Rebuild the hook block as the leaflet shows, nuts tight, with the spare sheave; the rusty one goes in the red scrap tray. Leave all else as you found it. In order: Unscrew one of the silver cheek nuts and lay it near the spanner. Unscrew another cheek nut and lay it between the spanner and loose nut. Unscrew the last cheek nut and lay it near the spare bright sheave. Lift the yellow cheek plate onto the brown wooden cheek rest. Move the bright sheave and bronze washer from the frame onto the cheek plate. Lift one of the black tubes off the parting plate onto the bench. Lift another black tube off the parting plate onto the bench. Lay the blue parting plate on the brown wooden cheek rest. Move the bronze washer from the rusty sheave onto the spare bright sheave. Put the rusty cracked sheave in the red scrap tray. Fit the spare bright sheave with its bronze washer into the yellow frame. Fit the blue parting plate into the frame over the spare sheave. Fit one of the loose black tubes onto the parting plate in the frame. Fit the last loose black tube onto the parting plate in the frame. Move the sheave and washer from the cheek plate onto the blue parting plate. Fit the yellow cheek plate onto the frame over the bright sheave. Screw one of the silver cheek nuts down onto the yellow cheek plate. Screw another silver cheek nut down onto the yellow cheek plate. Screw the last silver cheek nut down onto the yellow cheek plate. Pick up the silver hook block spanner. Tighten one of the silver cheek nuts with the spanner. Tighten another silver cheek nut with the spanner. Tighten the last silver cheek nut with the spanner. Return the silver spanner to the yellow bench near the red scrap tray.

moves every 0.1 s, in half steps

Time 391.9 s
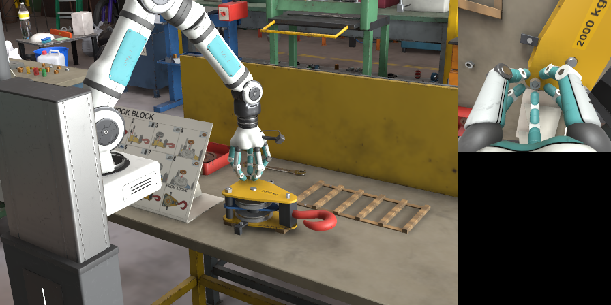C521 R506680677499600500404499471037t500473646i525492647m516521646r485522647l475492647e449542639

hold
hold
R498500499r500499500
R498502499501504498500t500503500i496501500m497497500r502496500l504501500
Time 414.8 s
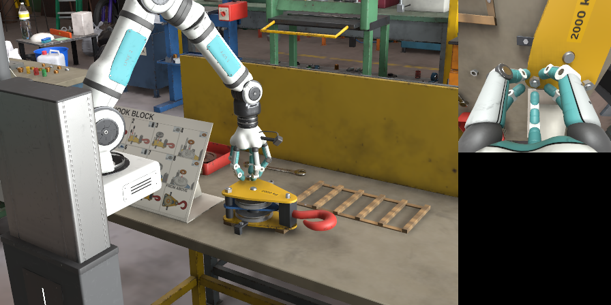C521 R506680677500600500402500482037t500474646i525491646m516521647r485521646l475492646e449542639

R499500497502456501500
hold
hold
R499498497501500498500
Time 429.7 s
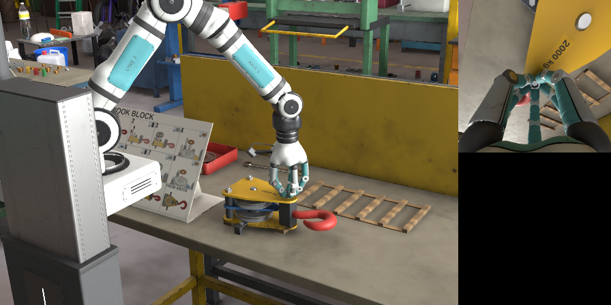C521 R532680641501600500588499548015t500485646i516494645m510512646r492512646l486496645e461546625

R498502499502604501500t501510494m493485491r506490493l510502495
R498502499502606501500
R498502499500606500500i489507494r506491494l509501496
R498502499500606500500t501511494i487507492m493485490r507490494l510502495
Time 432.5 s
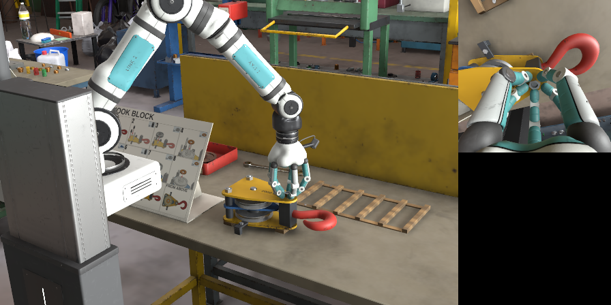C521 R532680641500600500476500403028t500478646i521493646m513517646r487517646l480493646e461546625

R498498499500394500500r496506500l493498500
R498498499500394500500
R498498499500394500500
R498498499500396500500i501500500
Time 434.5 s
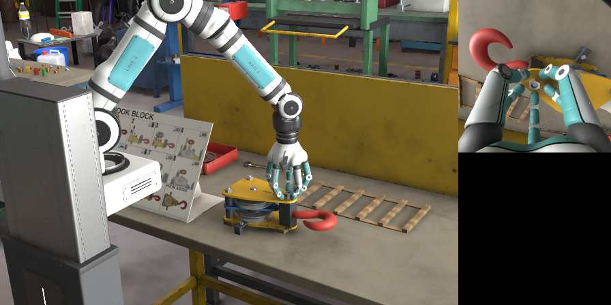C521 R532680641500600500448500585037t500474646i525492646m516522646r484522646l474491646e461546625

R498498499500394500500
R498498499500396500500
R498498499499396497500
R498498499501394498500
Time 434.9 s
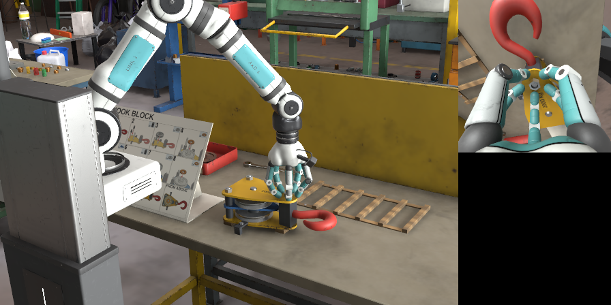C521 R532680641500600500403500524037t500474646i525492646m516522646r484522646l474491646e461546625

R498498499500422500500
R498500499500464500500
R498500499
hold
hold
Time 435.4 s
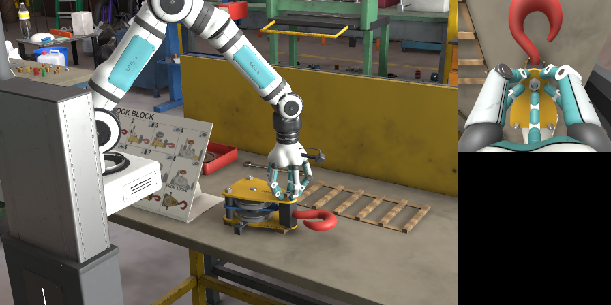C521 R532680641500600500400500498037t500474646i525492646m516522646r484522646l474491646e461546625

hold
hold
R497496498
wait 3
R498500499500502500500t500501500i498500500m499499500r501499500
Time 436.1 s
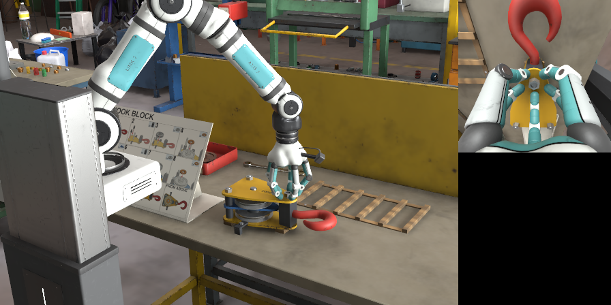C521 R532680641500600500400500498037t500474646i525492646m516522646r484522646l474491646e461546625

R498500499500504500500t500505500i495502500m497496500r503496500l504502500
R498500499500510500500t500508500i492503500m495493500r505493500l507503500
R498498499500522500500t500505500i495502500r503496500l510503500
R498498499500554500500t500504500i495501500r503496500l504501500
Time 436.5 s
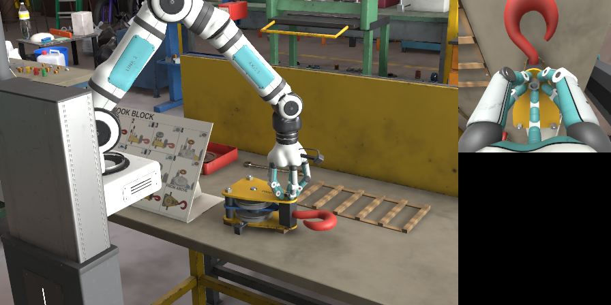C521 R531680641500600500400500507025t500480646i519494647m512516647r488517647l480494646e461546625

R498498499500586500500t500504500i496501500m498497500r503496500l504501500
R498498499500602500500t500502500i497501499m498498499r502497499l502501499
R498498499500606500500t500500501i499500500m500499500r501499500l500500501
R498498499500606500500m499499500r501499500l502501500
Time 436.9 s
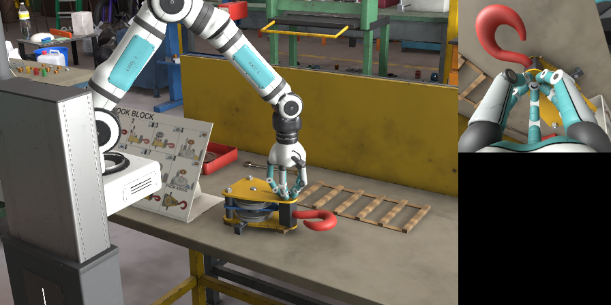C521 R532680641500600500429500570019t500482647i516495647m510514646r490514647l483495646e461546625

R498498499500606500500t500505498i493502497m496495497r504494497l506501497
R498500499500606500500t500510494i487505492m492489493r508488492l513504492
R498500499500606500500t500501500i500501500m499500500r500498500l502500500
R498498499500606500500i501500501m500501501r499498500
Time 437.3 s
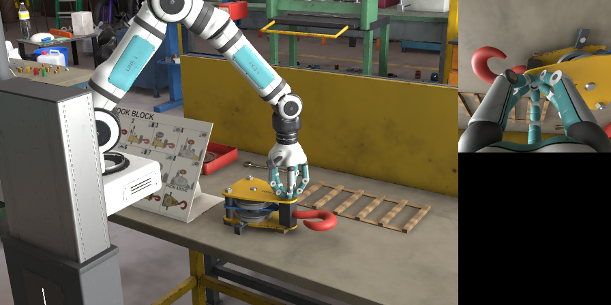C521 R531681641500600500489500599016t500485646i514495645m509512646r492514646l484495646e461546625

R498498499500604500500
R499500497500604500500i501500501l502501500
R499500497500606500500r500496499l503501500
R497498498502606501500m498500500r500496499
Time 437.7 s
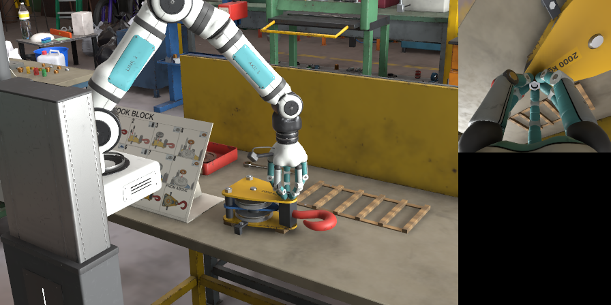C521 R532680641500600500570500571019t500483647i516495647m511514647r490515647l484495647e461546625

R497498498502606501500t500501500i499501500l503501499
R498500499500606500500i499501499r501496498
R498500499500606500500m497498499
R498498499500606500500r502497498l502500498
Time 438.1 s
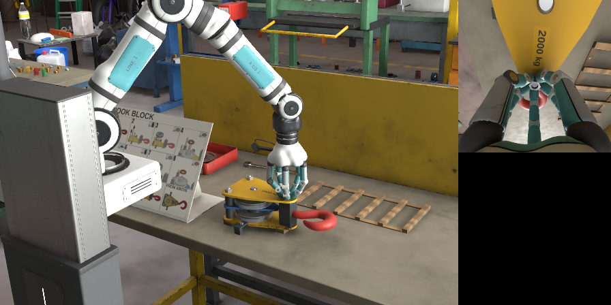C521 R531681641500600500600500501018t500484647i516494647m510515648r489513647l485495647e461546625

R498498499500606500500t500501499i498501499m497497498
R498498499500606500500
R498498499500606500500i497502499m497497498
R498498499500604500500t500501499i497502498m497496498r502498499
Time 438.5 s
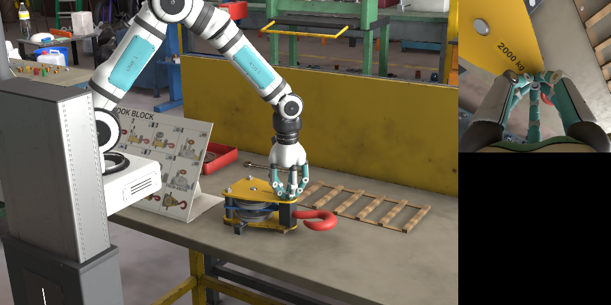C521 R531681641500600500571500430017t500483647i517494647m510514647r490513647l485495646e461546625

R498498499500604500500i497503498l502500499
R498498499501606498500
R497498498500606500500i497503498
R497498498500606500500t500502499r503498499
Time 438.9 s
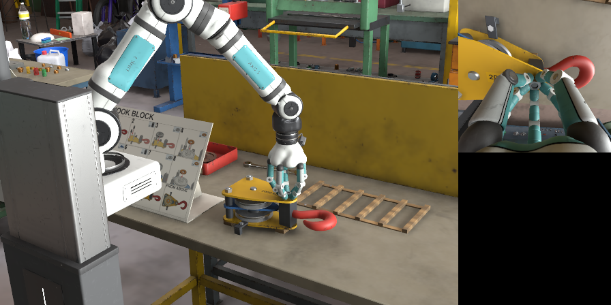C521 R531681641500600500501500400017t500483647i517494647m509514647r490512647l485495646e461546625

R498498499500606500500i496504498m498496497l502500499
R498498499500606500500m498496497
R498498499500606500500
R497498498500604500500m497495497
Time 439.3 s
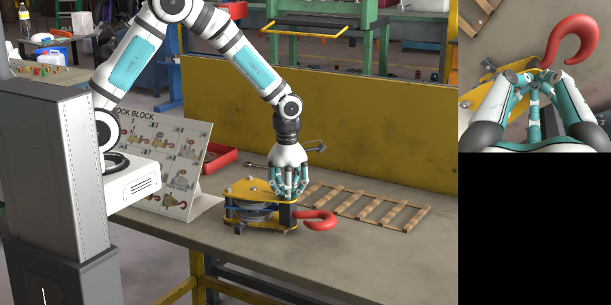C521 R532681642500600500430500429017t500483647i516494647m510514647r490512647l485495646e461546625

R497498498500578500500i495504497r502499498
R497498498500536500500t500503499i495505497
hold
Ri495505497r503499499
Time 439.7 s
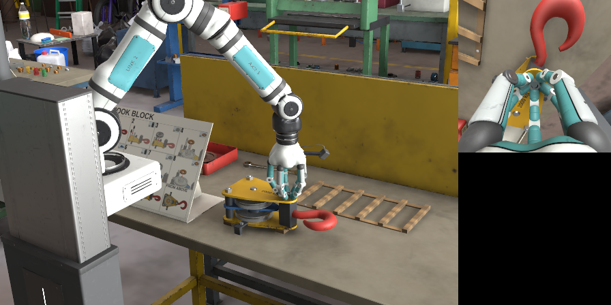C521 R532681641500600500409500458017t500483647i516494647m509514646r490513646l485495646e461546625

Rt500502499m498496498r502500499l501500499
R498496499t500498499i499504497m501499498r500503499l497499499
R498494499500496500500t500494498i503502497m504502498r497507499l493498499
R498494499500492500500t500490499i507501498m506506499r494510500l489497500
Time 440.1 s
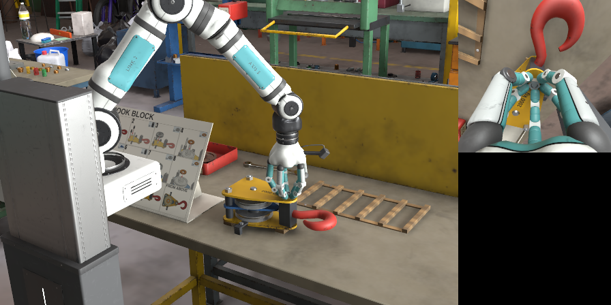C521 R532680641500600500410500456023t500480645i518496645m511514645r489517645l481494645e461546625

R498494499500486500500i508498499m506507499r494507501l492498501
R498496499500460500500t500495501i507497501m504506501
R498496499500424500500t500499501i504496502m502504502
R498498499500400500500r499500501
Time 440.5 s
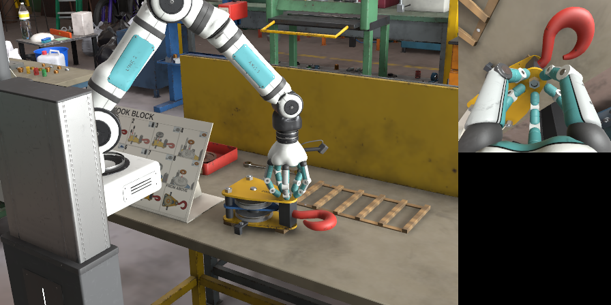C521 R531680641500600500434500425038t500473646i525493646m516521646r484522646l475492646e461546625

R498498499501394498500m500501501
R498498499501394498500
R498498499500396500500
R498500499500396500500
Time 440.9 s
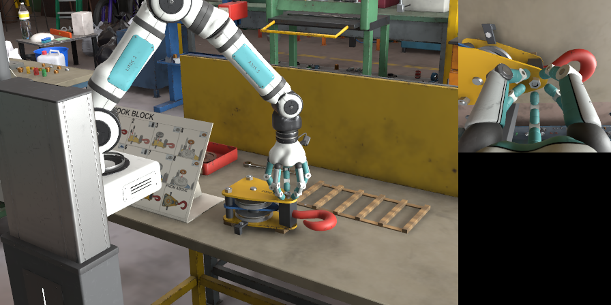C521 R531680641500600500507500400038t500473647i526492646m516522647r484522647l475492646e461546625

R498500499500394500500
R498498499500394500500
R498498499500394500500
R498498499500394500500
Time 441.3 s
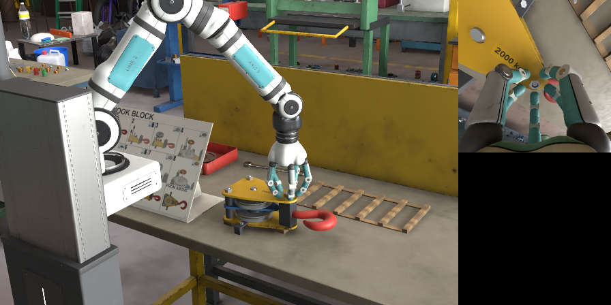C521 R531680641500600500576500435038t500473647i526492646m516522647r484522647l475492646e461546625

R498498499500396500500
R498498499500396500500
R499498497501394498500
R498498499501394498500
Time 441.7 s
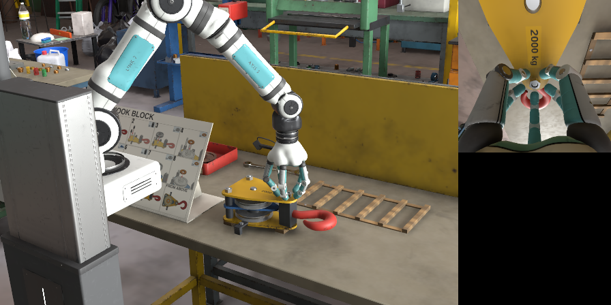C521 R532680641500600500600500507038t500473647i526492646m516522647r484522647l475492646e461546625

R498498499500394500500
R498500499500394500500
R498500499500396500500
R497498498498396499500
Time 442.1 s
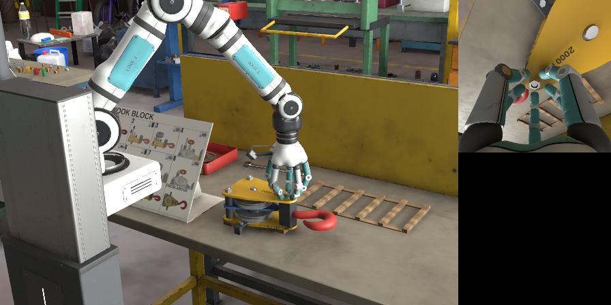C521 R532680641500600500566500575038t500473647i526492646m516522647r484522647l475492646e461546625

R498498499498394499500
R498498499500394500500
R498498499500394500500
R498498499500394500500
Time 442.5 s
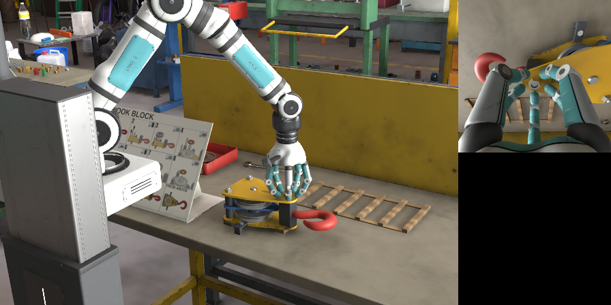C521 R531680641500600500492500600038t500473647i526492646m516522647r484522647l475492646e461546625

R498498499500394500500
R498498499500396500500
R498498499500396500500
R498498499500394500500
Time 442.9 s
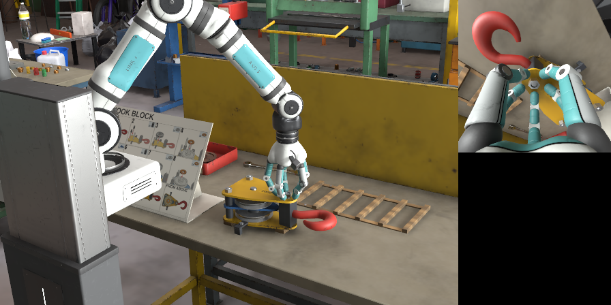C521 R531680641500600500424500565038t500473647i526492646m516522647r484522647l475492646e461546625

R498498499501394498500
R498498499501394498500
R498498499500408500500
R498500499500448500500
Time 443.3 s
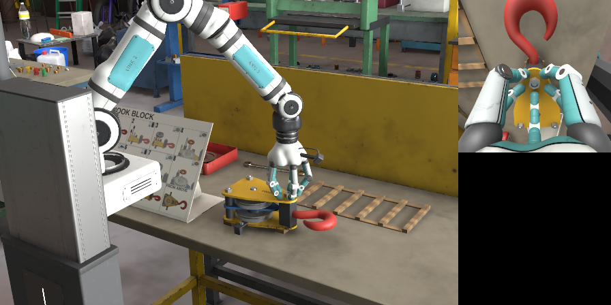C521 R531680642500600500400500501038t500473647i526492646m516522647r484522647l475492646e461546625

R498500499500482500500
hold
hold
R499498497501504498500t500502500i498500500m498498500r502498500l502500500
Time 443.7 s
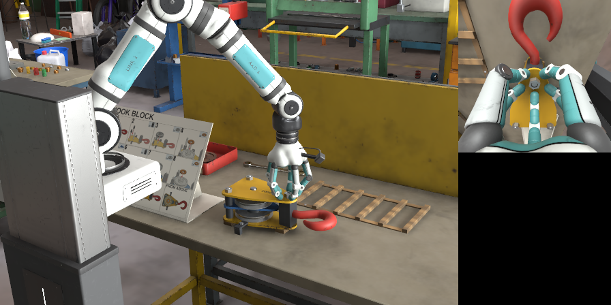C521 R532680642500600500400500498038t500473647i526492646m516522647r484522647l475492646e461546625

R499500497501506498500t500506500i495502500m496495500r504495500l505502500
R497500498500512500500t500509500i492503500m495493500r504495500l508503500
R497500498500522500500t500505500m497496500r504495500l504501500
R498500499500554500500t500505500m497495500r504495500l505501500
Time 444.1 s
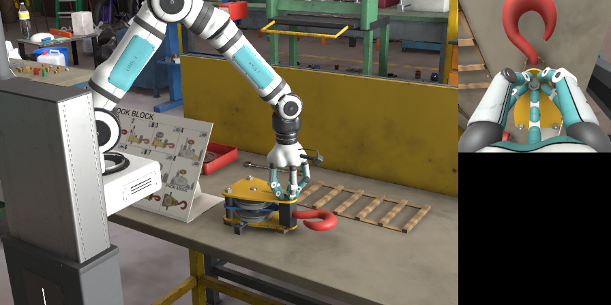C521 R531681641500600500401500512024t500481647i519494647m512516647r488517647l481494647e461546625

R498500499500586500500t500501499i499500499m499499499r501498499l501500499
R498498499500602500500t500504498i495501497m496495497r504495496l506502497
R498498499500606500500t500509496i489503494m492490493r507490493l512504494
R498498499500606500500t500513494i483505491m489485490r510486490l517506491
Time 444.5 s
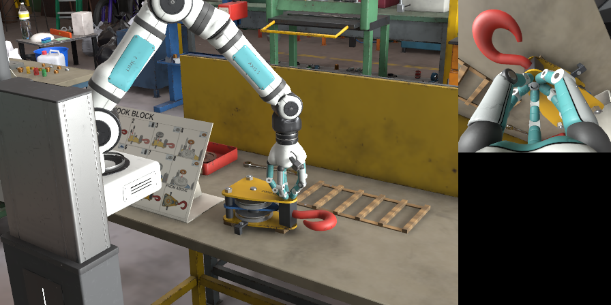C521 R532681641500600500436500577016t500484646i515495645m509513645r491513645l485495645e461546625

R498498499500606500500m491487491l516504491
R498498499500606500500r508487492
R498498499502604501500
R498498499502604501500i485505491
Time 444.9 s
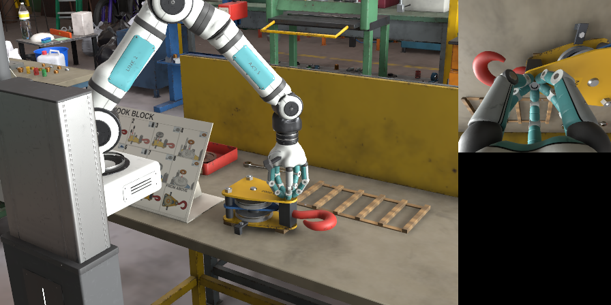C521 R532681641500600500509500600015t500484646i515495645m509513645r491513645l485495645e461546625

R498498499500606500500
R497498498500606500500
R497498498500606500500
R498498499500606500500
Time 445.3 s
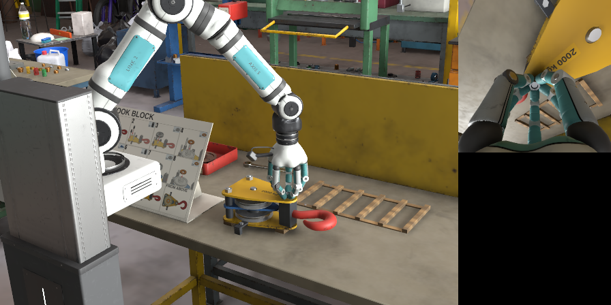C521 R532681641500600500577500564015t500485646i515495645m509513645r491513645l486495645e461546625

R498498499500606500500
R497498498500606500500
R497498498500606500500
R497498498500606500500
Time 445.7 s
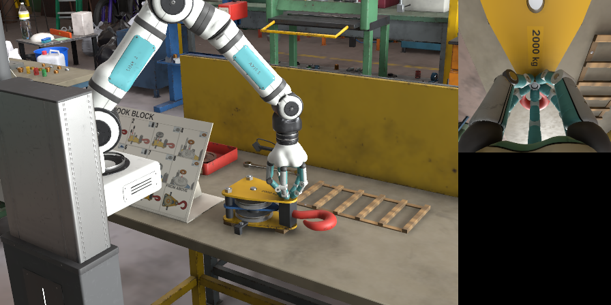C521 R532681642500600500600500491015t500485646i515495645m509513645r491513645l486495645e461546625

R497498498500606500500
R497498498501604498500
R497498498501604498500t500512493m492486491r508488492l514503492
R497498498500606500500
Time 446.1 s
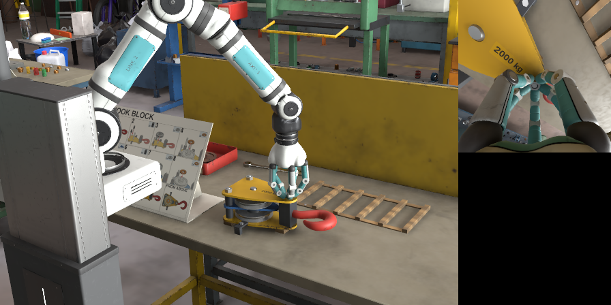C521 R532681641500600500564500423015t500485646i515495645m509513645r492513645l486495645e461546625

R497498498502606501500
R497498498500606500500
R497498498500606500500
R497498498500606500500i484505490r507489493
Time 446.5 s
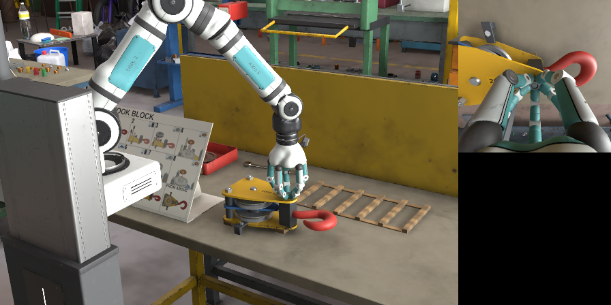C521 R532681641500600500491500400015t500484646i516495645m509512645r492513645l486495645e461546625

R497498498500606500500
R497498498500606500500
R497498498500606500500
R497498498500604500500
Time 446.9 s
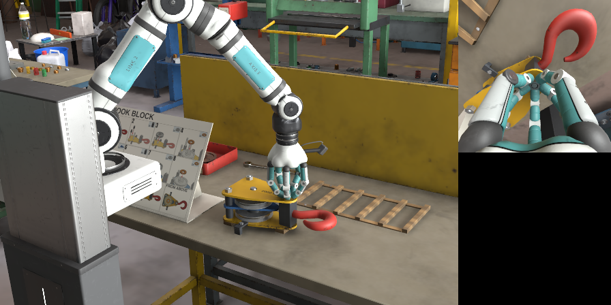C521 R532681641500600500423500436015t500484646i515495645m509512645r492512645l486495645e461546625

R497498498500578500500
R497498498500536500500
hold
R497498498500500500500
Rm493487492r506490493l513503492
R497496498500498500500t500506497i492502496m497494497r503495497l506502497
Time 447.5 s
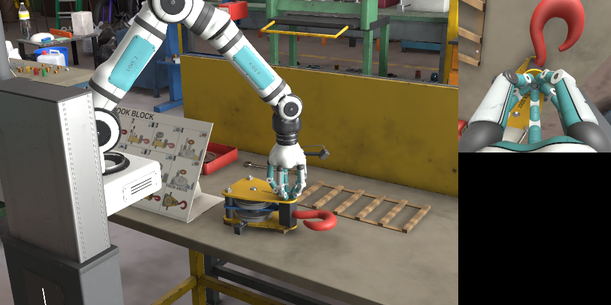C521 R532681641500600500409500458015t500484646i515495645m509512645r491512645l486495645e461546625

R497494498500496500500t500499500i500500501m499500500r501500500l501500500
R497492498500490500500i501500500m500501500r500501500l499500500
R498490499500484500500m500501500r500501500
R498492499500460500500t500500499i500500499m501501499r499501499l500500499
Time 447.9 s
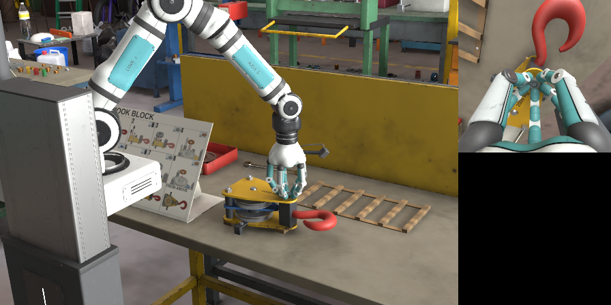C521 R531680641500600500412500452018t500482647i517495646m509514646r491514646l484494646e461546625

R498496499500424500500t500499499i501500499l499500499
R498498499500402500500t500494500i505498500m504504500r497504500l495498500
R498500499500396500500t500492500i508497501m505506501r495506501l492498501
R498498499500394500500m505506501r495506501
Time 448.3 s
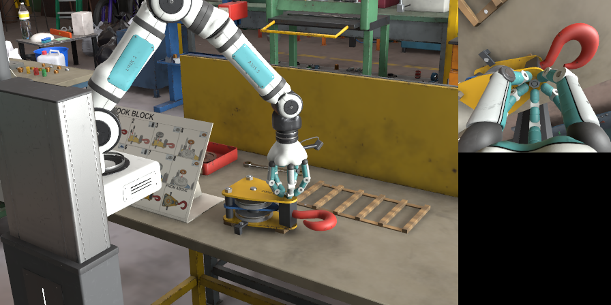C521 R531680641500600500450500413024t500479646i519494645m512516645r489516645l482494645e461545625

R498498499500394500500t500496500m503504501l495499501
R498498499500394500500r498503501
R498500499500394500500t500499501
R498500499500394500500
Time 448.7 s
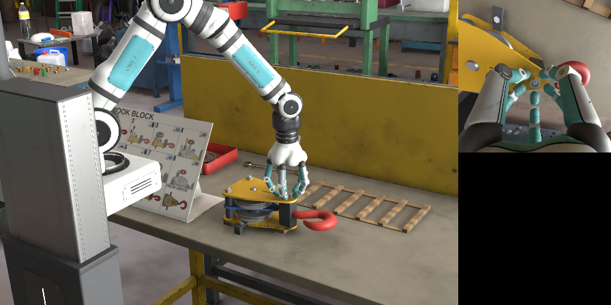C521 R531680641500600500527500404036t500474646i525492646m515521646r485521646l476492646e461546625

R498498499500394500500
R498498499500396500500
R498498499500396500500l499500500
R498498499500394500500
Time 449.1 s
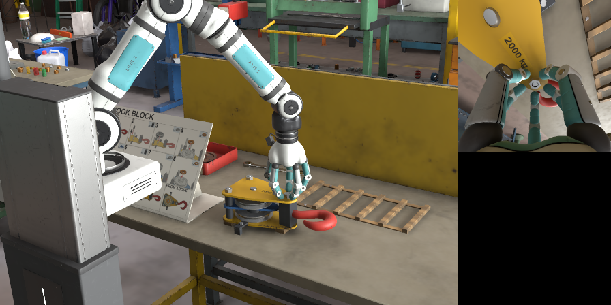C521 R531680641500600500591500459037t500473647i525492646m515521646r485521646l475492646e461546625

R498498499500394500500
R498498499500394500500
R498498499500394500500
R499498497500396500500
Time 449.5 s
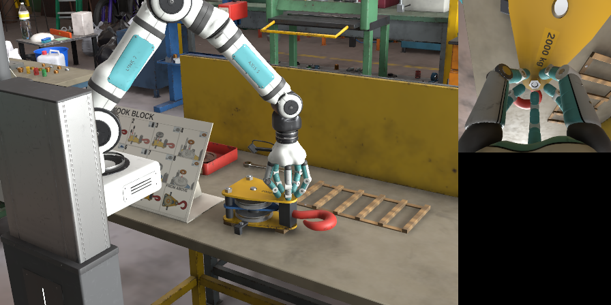C521 R531680641500600500593500536037t500473647i525492646m515521646r485521646l475492646e461546625

R499498497500396500500
R498498499500394500500
R498498499500394500500
R498498499500394500500
